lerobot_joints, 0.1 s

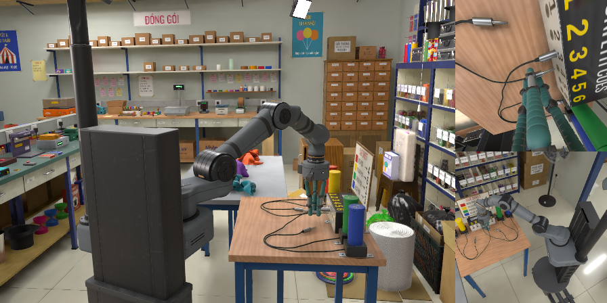R joints 23 2 54 68 -18 68 -87, 631 -252 50, -1 0 -100, 70 -72 -1, 19. Torso joints 724. Base. Camera -798 -632 591, 87 46 -20, 46 -89 -2
{"j1.pos": 22.6, "j2.pos": 1.8, "j3.pos": 54.3, "j4.pos": 68.2, "j5.pos": -18.5, "j6.pos": 68.0, "j7.pos": -87.3, "grip.pos": 15, "t1.pos": 724.2, "forward.pos": 0.0, "left.pos": 0.0, "turn_left.pos": 0.0}

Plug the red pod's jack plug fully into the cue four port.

{"j1.pos": 22.8, "j2.pos": 1.7, "j3.pos": 55.0, "j4.pos": 66.9, "j5.pos": -18.7, "j6.pos": 68.7, "j7.pos": -87.7, "grip.pos": 7, "t1.pos": 724.2, "forward.pos": 0.1, "left.pos": -0.2, "turn_left.pos": 0.0}
